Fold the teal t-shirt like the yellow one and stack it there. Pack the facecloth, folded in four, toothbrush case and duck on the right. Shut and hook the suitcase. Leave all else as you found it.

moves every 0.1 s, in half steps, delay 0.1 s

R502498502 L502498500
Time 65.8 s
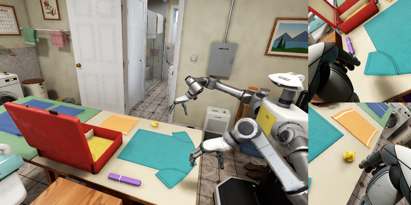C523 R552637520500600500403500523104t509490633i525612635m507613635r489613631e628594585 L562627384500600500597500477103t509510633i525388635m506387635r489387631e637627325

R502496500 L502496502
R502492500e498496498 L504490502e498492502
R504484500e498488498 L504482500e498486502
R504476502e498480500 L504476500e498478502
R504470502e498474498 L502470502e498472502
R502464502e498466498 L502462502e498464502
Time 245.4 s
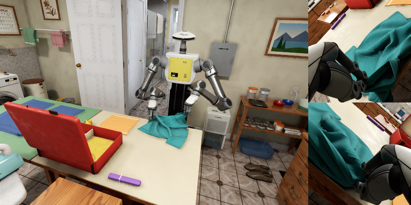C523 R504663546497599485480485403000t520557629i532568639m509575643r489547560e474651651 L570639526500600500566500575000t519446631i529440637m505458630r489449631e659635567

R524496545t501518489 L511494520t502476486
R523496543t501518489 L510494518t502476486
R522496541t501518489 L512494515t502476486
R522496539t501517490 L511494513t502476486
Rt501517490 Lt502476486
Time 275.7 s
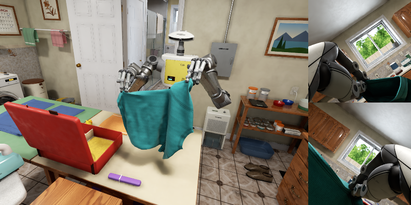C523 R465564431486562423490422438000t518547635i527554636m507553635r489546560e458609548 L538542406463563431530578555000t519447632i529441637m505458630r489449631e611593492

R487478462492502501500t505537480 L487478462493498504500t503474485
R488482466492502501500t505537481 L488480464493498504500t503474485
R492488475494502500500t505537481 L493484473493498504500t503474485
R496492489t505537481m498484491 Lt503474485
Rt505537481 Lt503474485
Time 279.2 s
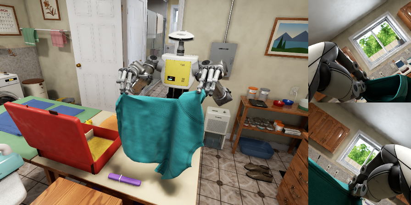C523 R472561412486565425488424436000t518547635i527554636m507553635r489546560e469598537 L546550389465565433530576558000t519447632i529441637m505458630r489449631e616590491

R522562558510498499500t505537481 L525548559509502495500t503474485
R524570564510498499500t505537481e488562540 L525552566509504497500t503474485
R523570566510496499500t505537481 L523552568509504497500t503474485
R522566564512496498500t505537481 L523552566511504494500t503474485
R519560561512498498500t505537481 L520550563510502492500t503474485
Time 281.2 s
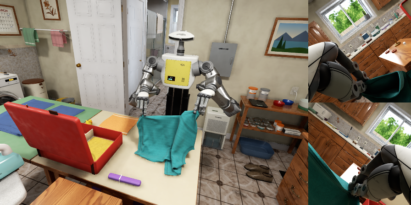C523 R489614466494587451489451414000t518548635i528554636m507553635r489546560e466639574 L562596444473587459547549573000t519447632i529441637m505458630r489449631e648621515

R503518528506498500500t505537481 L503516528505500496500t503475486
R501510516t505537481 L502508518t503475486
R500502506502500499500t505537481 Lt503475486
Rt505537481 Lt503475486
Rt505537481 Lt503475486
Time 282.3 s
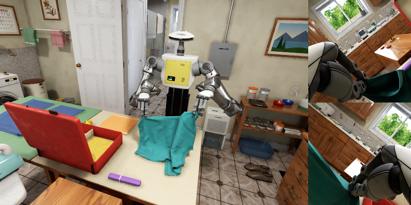C523 R489617470494588453489453412000t518548635i528554636m507554635r489546560e466641577 L563599447475588461548547574000t519447632i529441637m505458630r489449631e650621517

R504522524506496500500t505537481 L507526533505504496500t503475486
R505524528508496499500t505537481 L507532538507504496500t503475486
R505528532510494499500t505537481 L508536542509506495500t503475486
R505532534511494501500t505537481 L509540544510506492500t503475486
R504534537513494500500t505537481 L508544548510506492500t503475486
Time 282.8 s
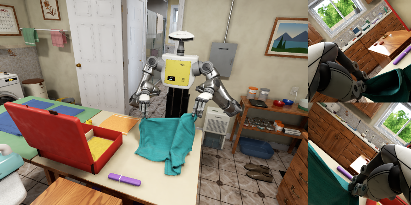C523 R490624476496591459492459409000t518548635i528554636m507554635r489546560e465643582 L565607456477591467553541575000t519447632i529441637m505458630r489449631e655624523

R505536539513494500500t505537481 L509548552510506492500t503475486
R504538541514494497500t505537481 L509550556511508490500t503475486
R504540543514494497500t505537481 L509552558511508490500t503475486
R504542543515492499500t505536481m498483489 L507554559514508491500t503475486
R503540546515492499500t504532483e483504531 L508556561514506491500t503475486
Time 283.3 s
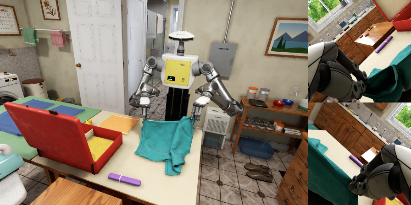C523 R492635488499596471498471404000t519553634i528554636m506552635r489546560e463646591 L568622471483596478561528574000t519447632i529441637m505458630r489449631e660628531

R503540546515492499500t504532483 L506554561513506489500t503475486
R503542546516494499500t504532483 L506554561511506490500t503475486
R501540546515494499500t504531483 L506554561511506490500t503475486
R501538546515494499500t504531483m499485491 L504554560512504492500t503475486
R500536544515494501500t504531483 L503552558510504492500t503475486
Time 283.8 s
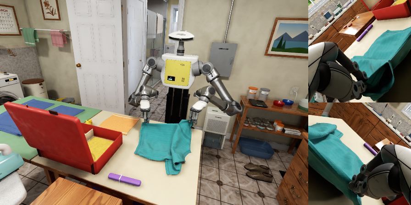C523 R493645498500598482503482402000t519553634i528555636m506552635r489546560e460648600 L569635485489599487566517574000t519447631i529441637m505458630r489449631e664632540

R498536543515494501500t504531483 L502550556509504490500t503475486
R497534541513494500500t503529484m500496498 L502546554509504490500t503475486
R497530539513494500500t503529484 L500544551510502492500t503475486
R497526535511496501500t503529484 L499542547508502493500t503475486
R496526533511496501500t499492502i497497499m501515508r500500501 L500536542506502494500t503475486
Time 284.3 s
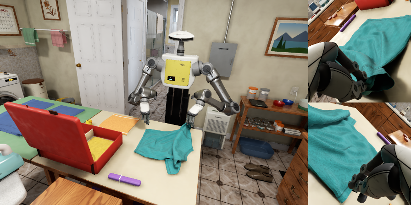C523 R492655510500600494508494400000t520556633i529556636m505539628r489546560e458649607 L570649500496600496568505573000t519447631i529441637m505458630r489449631e664636548

R498522530509496501500t498490502i497499499r500498505 L498532539506504494500t503475486e492518526
R498518526508498499500r500498507 L499526534506502494500t503475486e491520524
R498512518506498500500m501507503r500498507 L500518523t503475486
Rt500498500i498496499m501505502r500499505 Lt503475486
Rt500499500r500500501 Lt503475486
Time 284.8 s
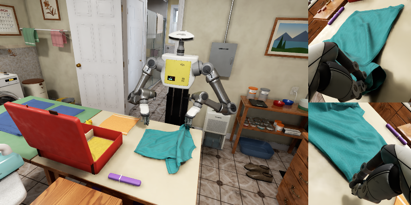C523 R492659515500600500510500401000t519550634i527557636m506549633r489544568e457649611 L570655507500600500569500572000t519447631i529441637m505458630r489449631e663640553

Rt499496500i499497499m500506502 Lt503475486
R501498502i499498499m500506503r500500501 Lt503475486
Rt499497500i499498499 Lt503475486
Rt500499500i499497499m500505503r500500499 Lt503475486
R500496500t500497501i499499500m500506503r500500499 L501500502500502500500t503475486
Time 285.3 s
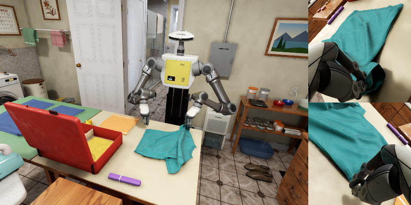C523 R492659515500600500510500401000t519550632i527557636m506549632r489544569e457649611 L570655507500600500569500572000t519447631i529441637m505458630r489449631e663640553

R499494496498502501500t498486502i502509501m500516504r499500500 L503504503500504500500t503475486
R499490490t495473502i501522501m500532505r500500503 L508510506500504500500t503475486
R497486486500504500500t495469501i502530501m500535504 L511514509500506500500t502475486
R497482484500504500500t496476499i499520499m500521499 L512516511500508500500t502475486
R495482480500504500500t498488499i498510498m500509498 L514516510500508500500t502475486
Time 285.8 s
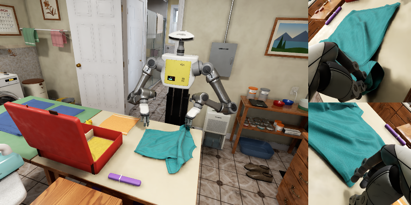C523 R491657513500600500508500400043t514523634i529582638m506582638r489544571e457648607 L572657508500600500572500569000t519447631i529441637m505458630r489449631e667638555

R495480479500506500500 L511516509500506500500t502475486
R495480479500506500500i499501499 L509514508500506500500t502475486
R496480482500504500500i499500500m501500500 L506510506t502475486
R497488491500502500500t500501500 L504504505t502475486
Ri499499500 Lt502475486
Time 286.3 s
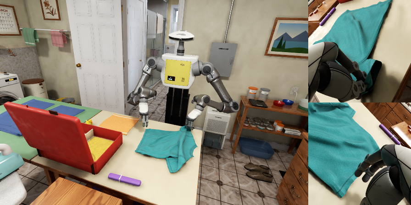C523 R490653507500600500504500400056t513515634i526587636m506586636r489544571e457647601 L574661509500600500575500566000t519447631i529441637m505458630r489449631e670637558

Lt502475486
Lt502475486
L501500502500502500500t502475486
Lt502475486
L501498502t502476486
R498492494500502500500 Lt500487492i493517493m500493502r500495501
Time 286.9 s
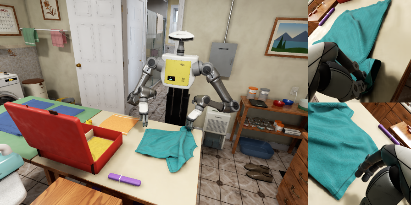C523 R490652507500600500504500400054t513515634i526586636m507586636r489544571e458647601 L574661509500600500576500565000t519447631i529441637m505458630r489449631e670637558

R497484484500504500500 Lt496513501i497496498m500475506r500478502
R495480479500506500500 Lt494531503i498476500m500462506r499472501
R495480479 Lt494533504i498474498m500467505r500473500
R495480480498504501500 Lt495530502i498478499m501484500r500487498
R496482482498504501500 Lt498514500i498492498m501490499r501492498
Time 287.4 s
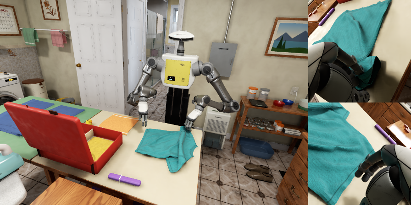C523 R489648502500600500501500400054t513515634i526586636m507586636r489544571e458645594 L574661509500600500576500565044t514479634i525416636m505420636r488417632e670637558

R497484486500504500500 Lt499505500
R496488489500504500500
R497492492 Lr500499500
hold
R499498503
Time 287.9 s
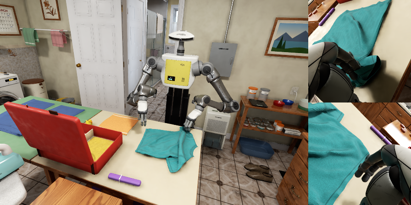C523 R488646499500600500498500400054t513515634i526586636m507586636r489544571e458644591 L574661509500600500576500565053t513484634i524414635m506414635r489414631e670637558

hold
hold
hold
R501498502 Le510486486
Le531454455
Le545424428
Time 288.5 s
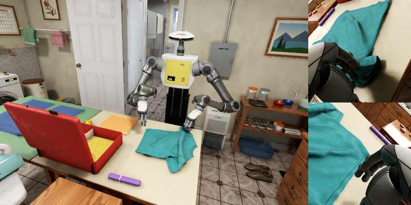C523 R488646499500600500498500400054t513515634i526586636m507586636r489544571e458644591 L574661509500600500576500565053t513484634i524414635m506414635r489414631e673633555

Le545410417
Le536406420
L499498503e527406423
Le515408427
Le508412432
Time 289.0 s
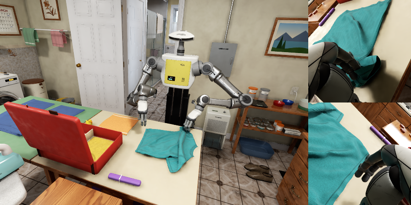C523 R488646499500600500498500400054t513515634i526586636m507586636r489544571e458644591 L574661509500600500576500565053t513484634i524414635m506414635r489414631e681611536

Le501414434
Le496418438
Le489422443
Le483424444
L501498502e481428450
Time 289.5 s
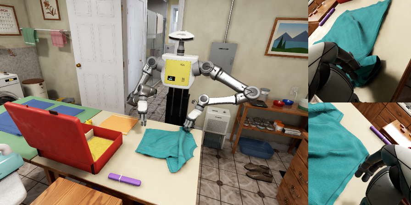C523 R488646499500600500498500400054t513515634i526586636m507586636r489544571e458644591 L574661509500600500576500565053t513484634i524414635m506414635r489414631e680591521

Le477432453
Le471432453
Le467434454
L500492500e465436459
R499500496 L503476501e478440474
